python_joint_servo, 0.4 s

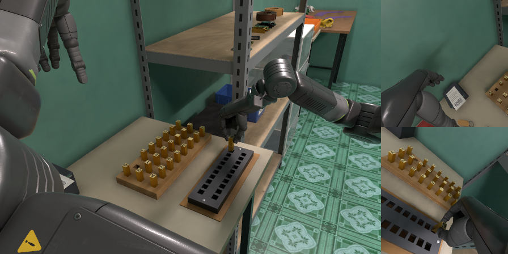R joints 51 42 -33 119 43 -91 35, 512 -201 848, 2 1 -100, 98 20 2, 1, tips 15 35 124, 16 58 125, 7 45 63, -10 42 56, -22 42 51. L joints 115 27 -66 72 68 -98 40, 620 161 1133, 0 0 -100, -100 0 0, 96, tips 15 12 123, 21 -106 124, 4 -106 125, -13 -107 122, -28 -104 102. Torso joints 191. Base. Camera 139 345 1283, 60 -61 -51, -73 -68 -5
right.servo_j([0.892, 0.738, -0.578, 2.080, 0.748, -1.582, 0.604])
right.gripper.move(0.001)
right.move_thumb(0.015, 0.035, 0.124)
right.move_index(0.016, 0.058, 0.125)
right.move_middle(0.007, 0.045, 0.063)
right.move_ring(-0.010, 0.042, 0.056)
right.move_little(-0.022, 0.042, 0.051)
left.servo_j([2.012, 0.467, -1.147, 1.255, 1.187, -1.706, 0.694])
left.gripper.move(0.096)
left.move_thumb(0.015, 0.012, 0.123)
left.move_index(0.021, -0.106, 0.124)
left.move_middle(0.004, -0.106, 0.125)
left.move_ring(-0.013, -0.107, 0.122)
left.move_little(-0.028, -0.104, 0.102)
torso.move(0.191)
base.move(0.000, 0.000, 0.000)

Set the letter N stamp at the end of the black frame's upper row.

right.servo_j([0.873, 0.741, -0.583, 2.079, 0.735, -1.563, 0.603])
right.gripper.move(0.000)
right.move_thumb(0.016, 0.045, 0.121)
right.move_index(0.018, 0.048, 0.122)
right.move_little(-0.021, 0.041, 0.052)
